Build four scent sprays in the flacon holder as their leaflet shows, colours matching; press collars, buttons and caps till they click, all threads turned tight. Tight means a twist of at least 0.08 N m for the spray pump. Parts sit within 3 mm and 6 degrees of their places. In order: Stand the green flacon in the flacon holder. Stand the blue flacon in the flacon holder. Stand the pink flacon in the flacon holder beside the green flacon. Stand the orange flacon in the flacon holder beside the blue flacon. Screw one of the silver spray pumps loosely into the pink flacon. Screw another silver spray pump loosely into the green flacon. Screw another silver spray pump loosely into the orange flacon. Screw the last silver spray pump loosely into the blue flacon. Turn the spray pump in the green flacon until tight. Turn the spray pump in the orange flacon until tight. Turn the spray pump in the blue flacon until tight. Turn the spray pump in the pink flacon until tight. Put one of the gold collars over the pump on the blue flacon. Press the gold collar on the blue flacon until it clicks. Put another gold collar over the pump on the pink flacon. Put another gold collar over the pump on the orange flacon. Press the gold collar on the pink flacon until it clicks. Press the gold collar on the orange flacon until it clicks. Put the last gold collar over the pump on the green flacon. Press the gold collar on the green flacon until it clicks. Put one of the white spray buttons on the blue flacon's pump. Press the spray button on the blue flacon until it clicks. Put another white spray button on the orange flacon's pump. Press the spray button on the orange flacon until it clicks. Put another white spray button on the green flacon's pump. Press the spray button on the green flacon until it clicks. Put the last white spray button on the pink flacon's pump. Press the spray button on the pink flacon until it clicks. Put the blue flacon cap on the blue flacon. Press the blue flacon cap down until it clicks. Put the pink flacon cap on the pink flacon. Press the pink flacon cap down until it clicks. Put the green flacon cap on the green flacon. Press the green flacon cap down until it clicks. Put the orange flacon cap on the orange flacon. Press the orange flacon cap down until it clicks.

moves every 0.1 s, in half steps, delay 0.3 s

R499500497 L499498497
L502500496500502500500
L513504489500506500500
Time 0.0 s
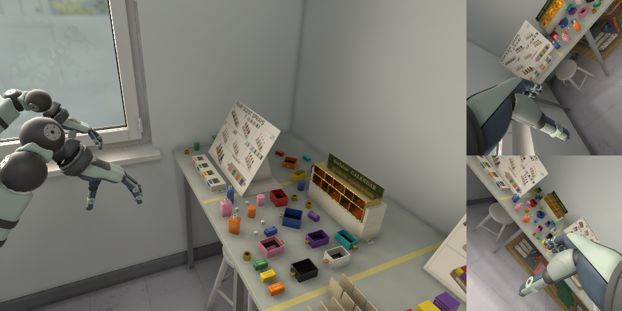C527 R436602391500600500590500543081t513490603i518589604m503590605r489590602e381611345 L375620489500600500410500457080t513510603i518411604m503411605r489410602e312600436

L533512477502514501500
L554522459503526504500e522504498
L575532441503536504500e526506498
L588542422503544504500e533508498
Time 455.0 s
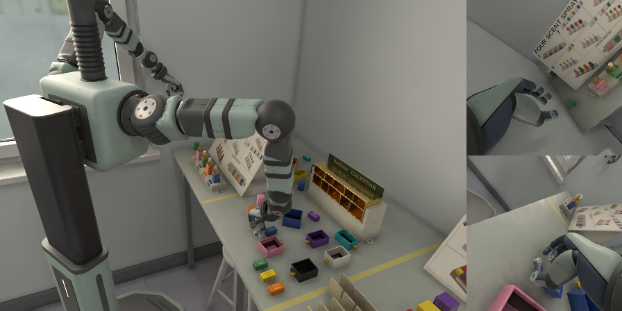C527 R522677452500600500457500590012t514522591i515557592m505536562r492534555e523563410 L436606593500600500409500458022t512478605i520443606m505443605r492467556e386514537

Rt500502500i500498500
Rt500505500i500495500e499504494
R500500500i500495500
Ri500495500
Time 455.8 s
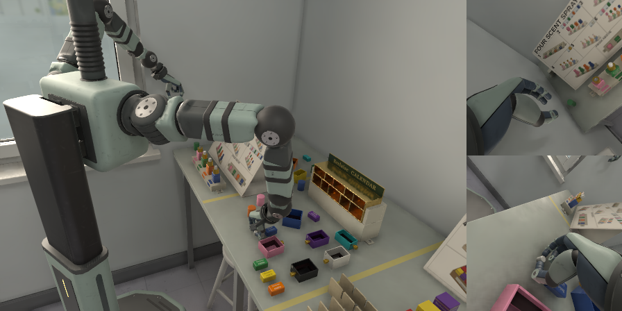C527 R523677452500600500457500590005t514527591i515552592m505536562r492534555e523564409 L435606593500600500409500458022t512478605i520443606m505443605r492467556e386514537

R497494499t500502497i500497497m500500498r500500498
R497478499m500500497
R498454501t501505498i501495498r500500497
R497426502i501496499m500500497
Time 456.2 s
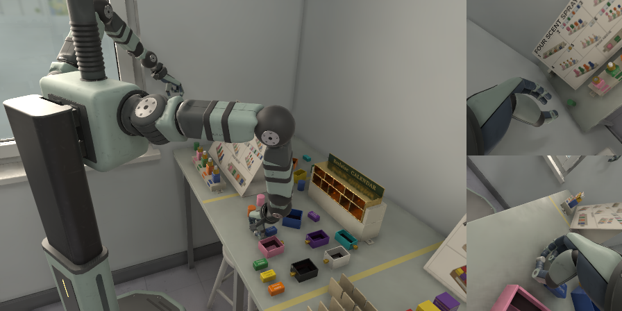C527 R522677452500600500457500590003t514527591i515548592m505536562r492534555e523563409 L435606593500600500409500458022t512478605i520443606m505443605r492467556e386514537

R494404506r500500498
R486398523m500500497r500500498
R477406543r500500498
R466426563e476438526
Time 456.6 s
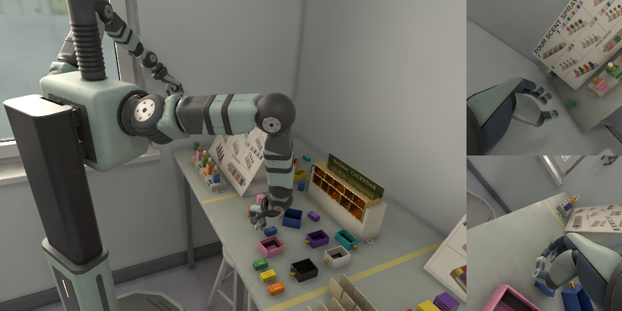C527 R522666452500600500457500590002t514527590i516548592m505536558r492534552e521549413 L435606593500600500409500458022t512478605i520443606m505443605r492467556e386514537

R459448582m500501498r500501498e486464527
R453472595
R452488601
R451498599
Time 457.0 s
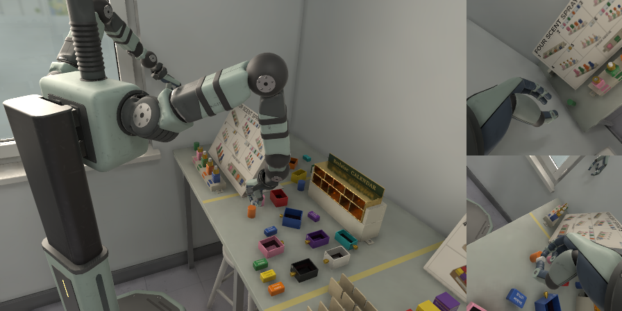C527 R517648462500600500457500590002t514527590i516548592m505536556r492534550e517535419 L435606593500600500409500457022t512478605i520443606m505443605r492467556e386514537

R450498602
R448498603
R449498600
R447500601
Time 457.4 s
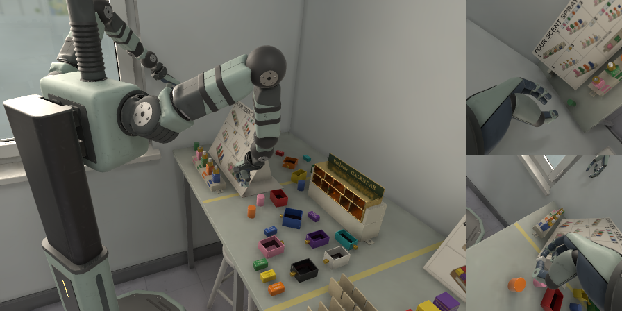C527 R508646483500600499457500590002t514527590i516548592m505537554r492535549e519536431 L435606593500600500409500458022t512478605i520443606m505443605r492467556e386514537

R450498602
R450498602
R450498602
R449500600
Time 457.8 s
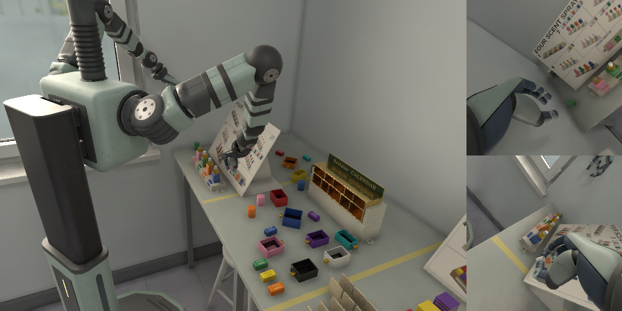C527 R497646505500600499457501590002t515527590i516548592m505537554r492535549e517538451 L435606593500600500409500458022t512478605i520443606m505443605r492467556e386514537

R449498600
R450498597
R451498599
R451500599
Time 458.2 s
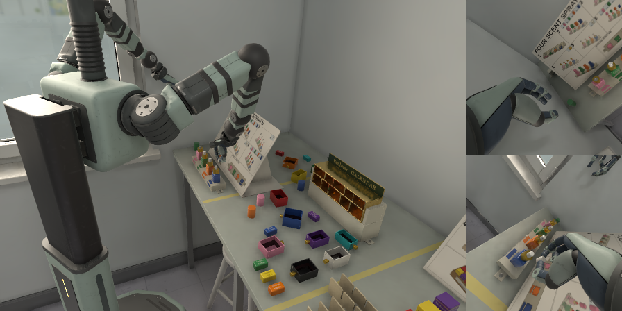C527 R487646527500600499457501590002t515527590i516548592m505537554r492535549e510540469 L435606593500600500409500458022t512478605i520443606m505443605r492467556e386514537

R451498599503500501500
R452498598
R453498595
R454504592
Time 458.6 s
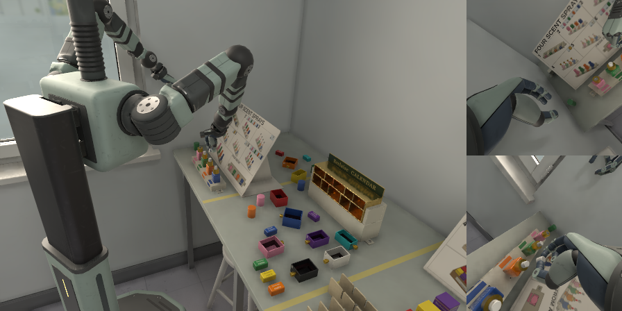C527 R478646545500600499457501590002t515527590i516548592m505537554r492535549e502543481 L435606593500600500409500458022t512478605i520443606m505443605r492467556e386514536

R457512583
R473530552
R490540518
R500530500
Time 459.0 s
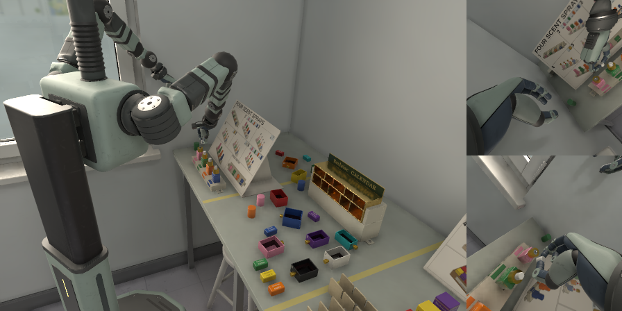C527 R467647569500600499457500590002t515527590i516548592m505537554r492535549e488553496 L435606593500600500409500458022t512478605i520443606m505443605r492467556e386514536

Rt501504500i500495498r500501499
hold
hold
hold
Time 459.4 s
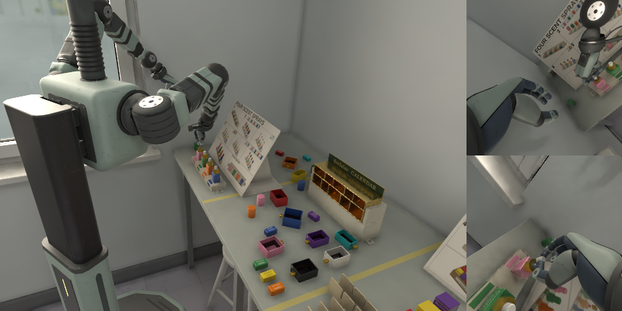C527 R465653574500600499457500590002t515527590i516548592m505537554r492535549e486559498 L435606593500600500409500458022t512478604i520443606m505443605r492467556e386514536

R501498497
hold
hold
hold
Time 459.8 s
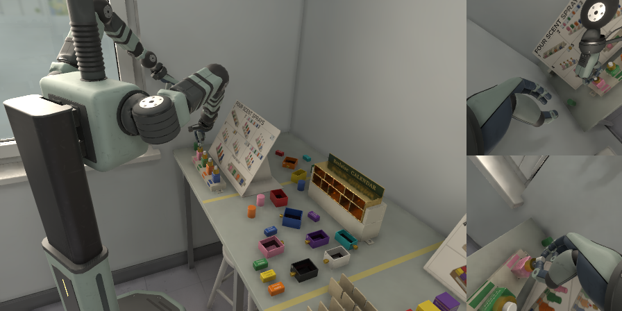C527 R465653573500600500457500590003t515527591i515547592m505537554r492536548e486559498 L435606593500600500409500458022t512478605i520443606m505443605r492467556e386514536

hold
R503498493
hold
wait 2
R503504498
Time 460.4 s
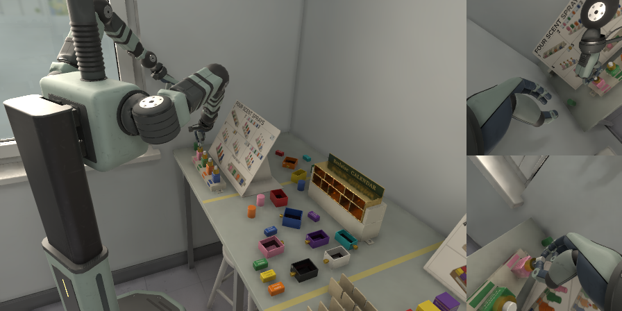C527 R465653573500600500457500590003t515527591i515547592m505537554r492536548e486559498 L435606593500600500409500458022t512478605i520443606m505443605r492467556e386514536

R506510499
R505516497
R502516496
hold
